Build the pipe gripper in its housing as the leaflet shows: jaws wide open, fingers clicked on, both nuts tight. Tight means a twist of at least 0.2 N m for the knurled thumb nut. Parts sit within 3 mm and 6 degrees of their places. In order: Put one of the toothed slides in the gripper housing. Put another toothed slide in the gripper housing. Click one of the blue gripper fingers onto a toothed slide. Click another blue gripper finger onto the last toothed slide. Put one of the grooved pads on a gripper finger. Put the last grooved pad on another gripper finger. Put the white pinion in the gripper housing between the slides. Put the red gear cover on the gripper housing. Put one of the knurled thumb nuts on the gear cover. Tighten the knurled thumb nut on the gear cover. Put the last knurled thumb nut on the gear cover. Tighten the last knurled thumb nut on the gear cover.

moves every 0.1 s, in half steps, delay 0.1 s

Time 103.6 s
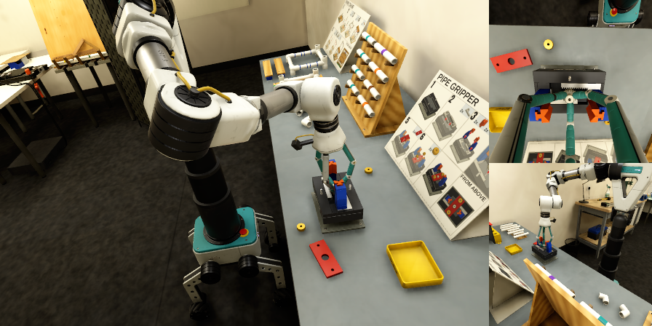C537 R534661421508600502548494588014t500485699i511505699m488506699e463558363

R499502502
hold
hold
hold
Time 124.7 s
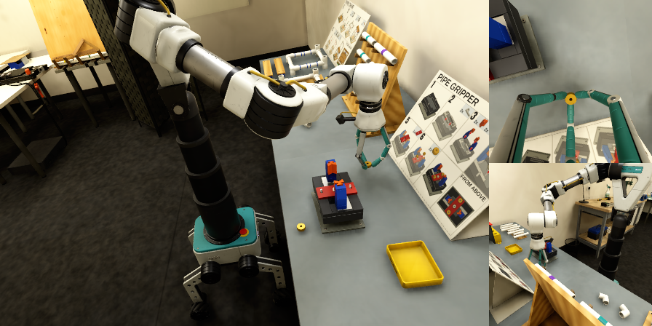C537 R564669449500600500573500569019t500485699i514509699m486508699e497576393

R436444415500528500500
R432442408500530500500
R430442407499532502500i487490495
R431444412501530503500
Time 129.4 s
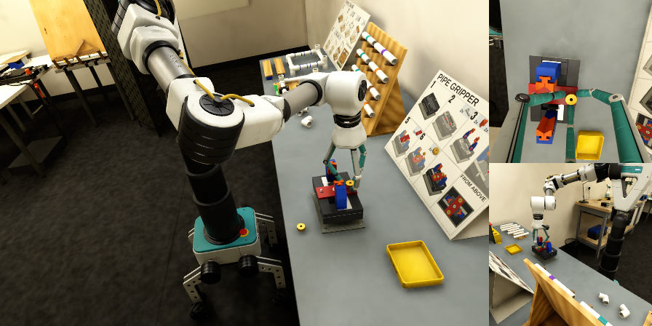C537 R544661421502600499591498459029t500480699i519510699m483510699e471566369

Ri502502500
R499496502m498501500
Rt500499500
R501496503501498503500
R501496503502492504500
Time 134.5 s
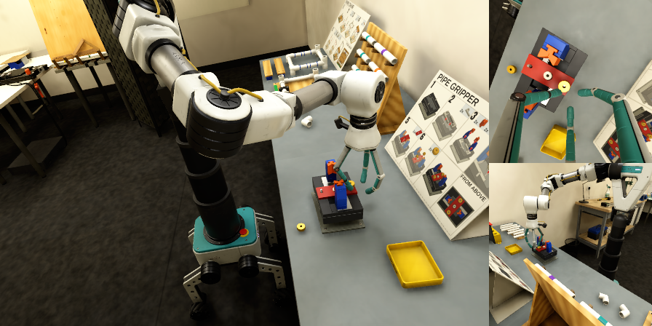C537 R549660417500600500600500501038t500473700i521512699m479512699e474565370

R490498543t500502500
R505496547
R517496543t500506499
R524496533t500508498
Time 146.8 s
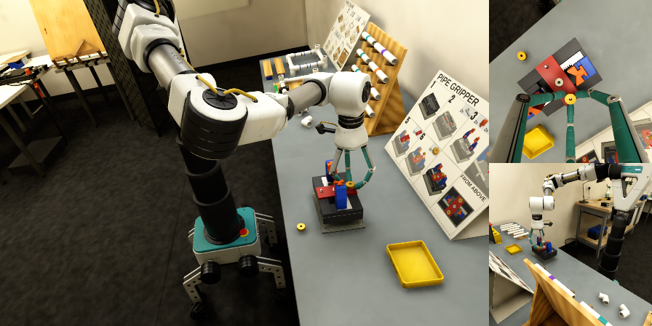C537 R545661421500600500591500542022t500481699i515509700m486508700e473564369

R496498502t500520494i478488491m520489491
R496498502500506500500i478487491m521488491
R499498502498518499500m521488491
R499496502498532499500
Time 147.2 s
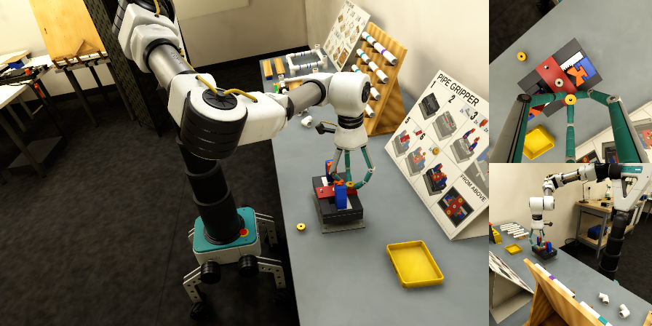C537 R545661421500600500592500539018t500485699i514508699m487508699e473564369

R499496502500544500500m521487491
R499496502500554500500i478490491
R499496502500558500500i476491491m520485491e499496497
R499496502500558500500
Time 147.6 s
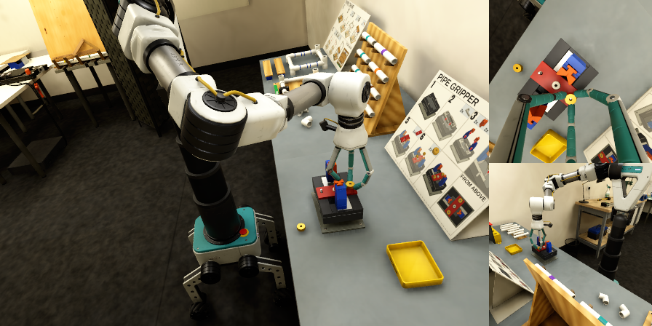C537 R545661421500600500599500511018t500485699i515506699m488509699e473565369

R499496502500556500500t500518494i474491490m521483490
R499498502500554500500
R499496502500552500500t500521493i470490488m524481488
R499496502500546500500t500523491i467489486m527479486
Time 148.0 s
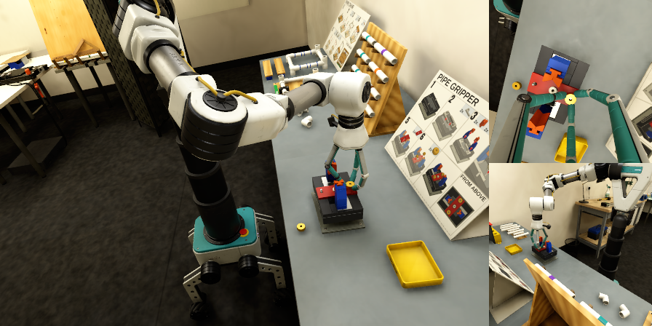C537 R545661421500600500598500479018t500485699i515506699m488509699e473565369

R499496502498536499500i466489485m527478485
R499496502498526499500t500523491
Ri466490485m526477485
hold
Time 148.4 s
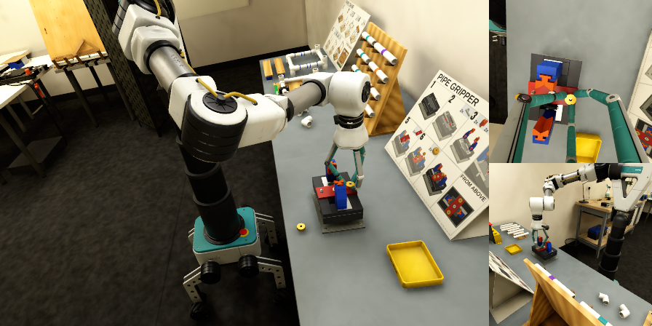C537 R545661421500600500593500462018t500485698i514505699m488509699e473566369

Ri465492485m526476485
hold
hold
Rt500512496i482495494m514487494
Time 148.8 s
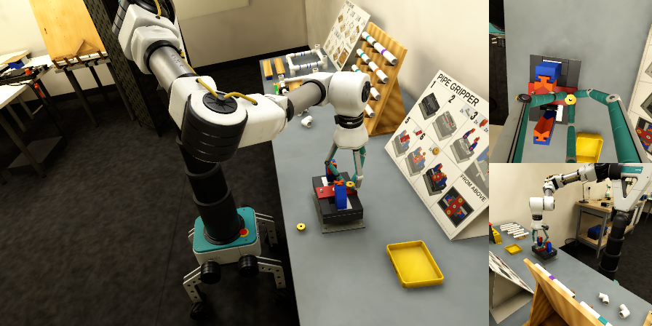C537 R545661421500600500593500462018t500485699i514506699m488509699e473566369

Rt500499500i500499500m501500500
Ri501500500m499500500
Rt500499500i501501500m498501500
Rt500499500i501502500
Rt500499500m498501500
hold
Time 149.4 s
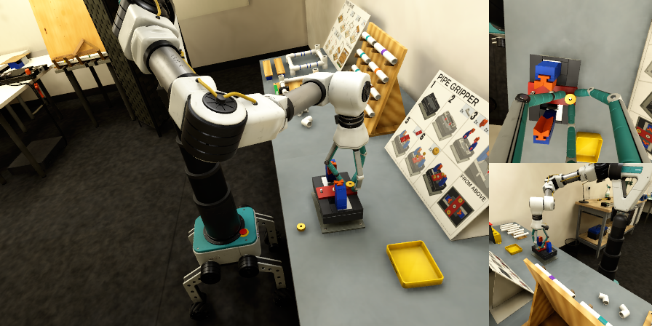C537 R545661421500600500592500462025t500481699i517507699m485511699e473566369

hold
R496498502500478500500
R496498502500436500500
R496498502500400500500
R499498502500380500500t500499500i501502500m499500500
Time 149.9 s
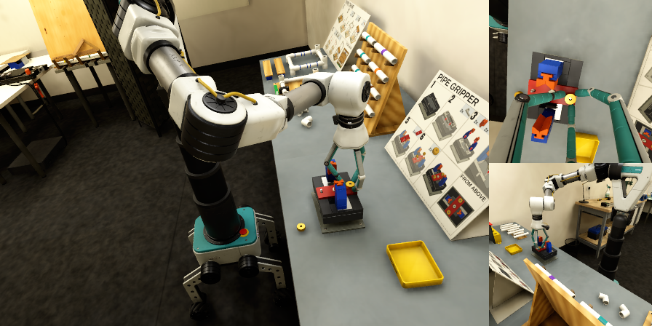C537 R545661421500600500599500490025t500482699i517507699m485511699e473565369

R499498502500394500500
R499498502500424500500m498499500
R497498501500456500500t500499500i500501500
Ri500501500
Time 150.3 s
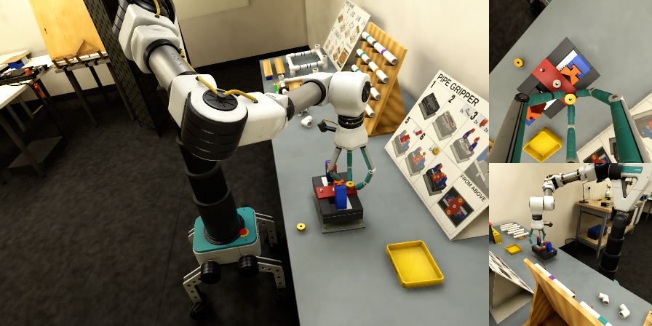C537 R545661421500600500592500539028t500480699i518509699m483511699e473564369

Rt500499500i500501500m499500500
Ri500501500
Rt500504500i495498500m504497500
hold
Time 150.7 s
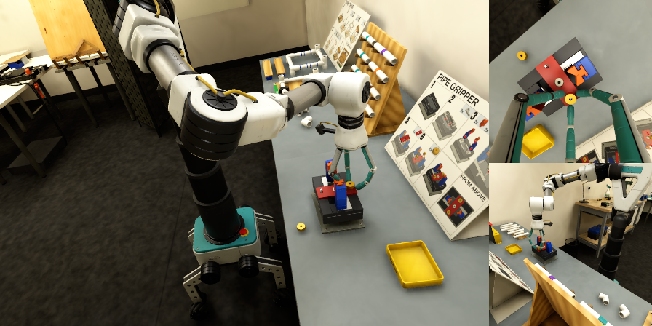C537 R545661421500600500591500542029t500480699i518510700m482511699e473564369

hold
Rt500499500i500500499m504498500
Rt500505499i492495497m507496498
Rt500514495i480489492m518490492
Rt500518494i476487490m522487490
Rt500516494
R498496503500506500500i479486491
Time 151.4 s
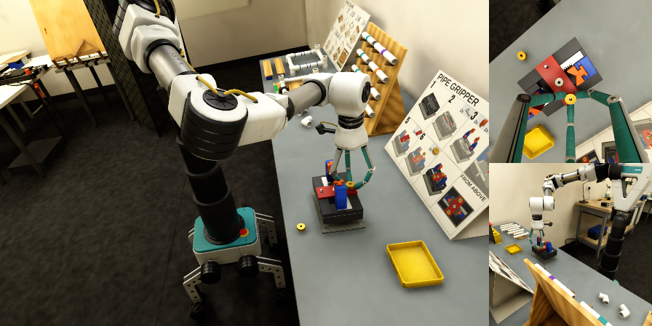C537 R545662421500600500591500542018t500485699i514509699m487508699e473564369

R498496503500518500500
R498496503500532500500e501494498
R496496502500544500500
R496496502500554500500
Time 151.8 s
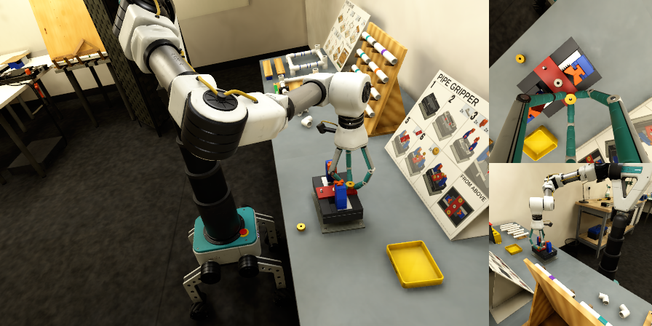C537 R545662420500600500596500527018t500485698i515507699m489509699e473564369

R498496503500558500500t500516494i476488490m520484490
R498496503500558500500t500519493i472487488m521481488
R498496503500556500500t500521492i468487486m523477487
R497496505500554500500t500522491i466488485m522475486
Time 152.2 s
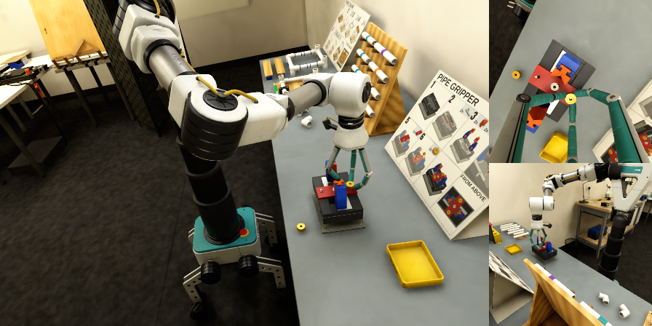C537 R545662420500600500600500499018t500485698i516505699m491511698e473565369

R497496505500552500500i465490485m521474487
R497496505500546500500i464490485m520473487
R500494504500538500500
R500494504500526500500t500522492i464492485m519471487
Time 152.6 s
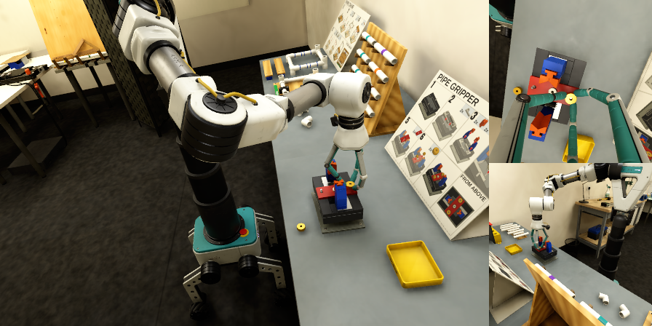C537 R545662420500600500595500468018t500485698i516504699m492512698e472566369

hold
Ri463493485m518469487
R500496504499504497500
Ri463494485m517468486
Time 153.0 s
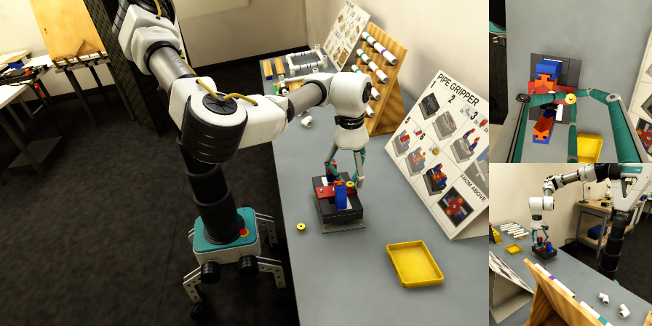C537 R545662420500600500593500463018t500484698i515506699m491511698e472566369

hold
R498496503500502500500
R498496503500500500500t500517494i475491490m518481490
R498496503500494500500t500506498i491497497m505492497
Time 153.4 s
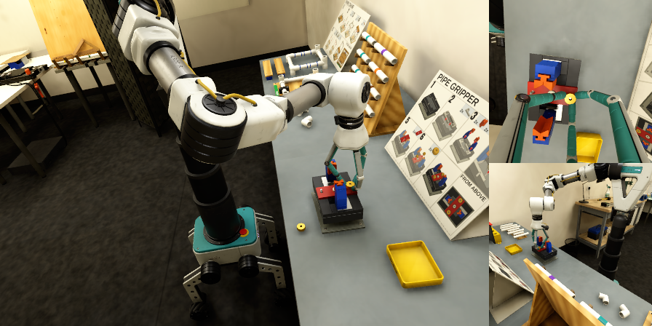C537 R545662420500600500593500463018t500484698i513509699m490510698e472566369

R498496503500486500500t500499500i501500500m499500500
R498496503500478500500t500499500i501500500m499500500
R498496503500476500500t500498500i502501500m499500500
R498496503500482500500t500498500i502501500m499500500
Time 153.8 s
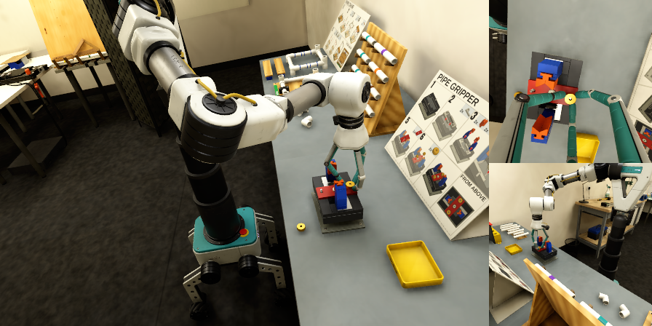C537 R545661421500600500596500473023t500482698i515509699m488512699e472566369

Rt500495500i505503500m494502500
Rt500495501i505502500m491502500
R497498501m492501500
hold
